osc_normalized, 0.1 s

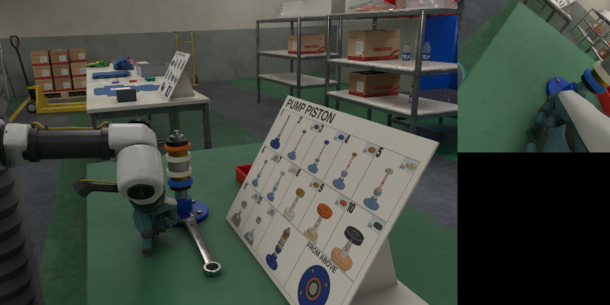R 389 -383 796, 1 4 -100, 37 93 4, 17, tips 17 25 106, 17 70 108, 6 43 74, -10 40 66, -21 39 60. Base. Camera 241 -1144 1209, 38 88 -29, 91 -40 -4

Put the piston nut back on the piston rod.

[0.000, 0.000, 0.000, 0.000, 0.000, 0.000, 0.78, 0.000, 0.000, 0.000, 0.000, 0.000, 0.000, 0.000, 0.000, 0.000, 0.000, 0.000, 0.000, 0.000, 0.000, 0.000, 0.000, 0.000, 0.000]
